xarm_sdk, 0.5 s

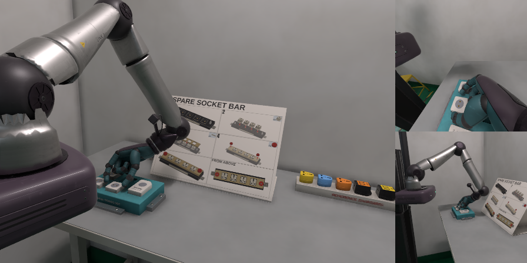R 323 125 62, -69 -20 -69, -29 96 0, 30, tips 15 16 124, 16 76 126, 7 44 63, -10 43 56, -22 42 51. Base. Camera -75 -465 412, 76 59 -28, 62 -78 5
arm.set_servo_cartesian([322.7, 125.4, 61.9, 179.8, -46.2, -163.3])
arm.set_gripper_position(265)
arm.move_thumb(15.0, 15.6, 124.3)
arm.move_index(15.8, 76.5, 125.7)
arm.move_middle(6.5, 44.5, 63.3)
arm.move_ring(-10.5, 42.6, 56.3)
arm.move_little(-22.1, 41.7, 51.3)
base.move(0.0, 0.0, 0.0)

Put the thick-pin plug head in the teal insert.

arm.set_servo_cartesian([339.8, 172.6, 105.8, 179.9, -45.7, -188.4])
arm.set_gripper_position(248)
arm.move_thumb(15.1, 17.1, 124.3)
arm.move_index(14.8, 76.5, 125.7)
arm.move_middle(6.5, 43.6, 74.3)
arm.move_ring(-10.4, 40.1, 65.5)
arm.move_little(-21.7, 39.9, 58.0)
base.move(-0.2, -0.2, 0.0)
